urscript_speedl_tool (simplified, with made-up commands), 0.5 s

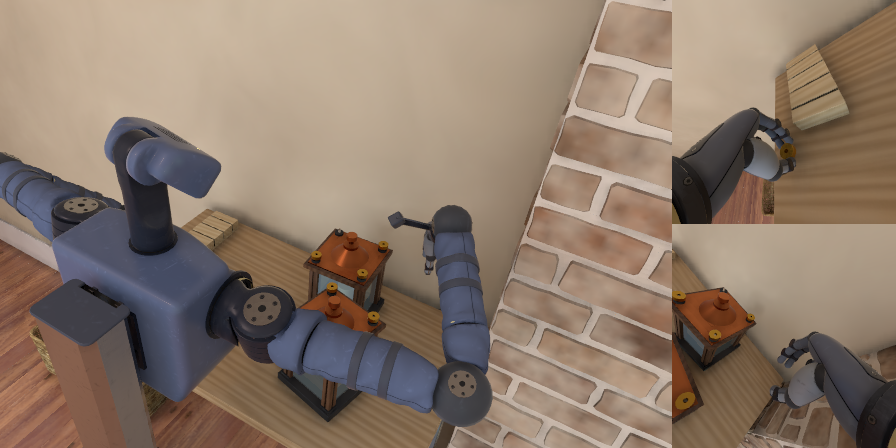R 262 791 921, 1 100 6, 18 -6 98, 37, tips 15 21 125, 23 72 125, 6 73 125, -10 40 66, -21 39 59. L -455 1119 1295, 2 100 5, -24 5 -97, 19, tips 14 -28 125, 24 -61 126, 7 -62 125, -10 -41 62, -21 -40 55. Base. Camera 1994, 4 61 79, 100 -7 0

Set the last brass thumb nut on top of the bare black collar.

right: speedl(in_tool([0.000, 0.000, 0.000, 0.00, 0.00, 0.00]), a=5)
right: rq_move(158)
right: set_thumb([0.000, 0.000, 0.000])
right: set_index([0.000, 0.000, 0.000])
right: set_middle([0.000, 0.000, 0.000])
right: set_ring([0.000, 0.000, 0.000])
right: set_little([0.000, 0.000, 0.000])
left: speedl(in_tool([0.000, -0.002, -0.046, 0.00, 0.00, 0.00]), a=5)
left: rq_move(246)
left: set_thumb([0.003, -0.001, -0.002])
left: set_index([0.000, 0.000, 0.000])
left: set_middle([0.000, 0.000, 0.000])
left: set_ring([0.000, -0.001, -0.008])
left: set_little([-0.001, 0.000, -0.004])
set_base([0.000, 0.000, 0.000])
